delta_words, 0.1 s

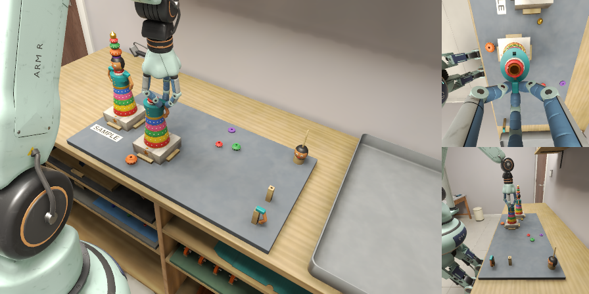R -120 468 696, 0 100 1, 90 -1 45, 10, tips 0 -14 146, 12 7 146, -10 6 146. Base. Camera 678, 4 67 75, 100 -7 0

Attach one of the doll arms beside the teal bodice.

R down 5 close 10t500506497i493493496m503499498 B500500500
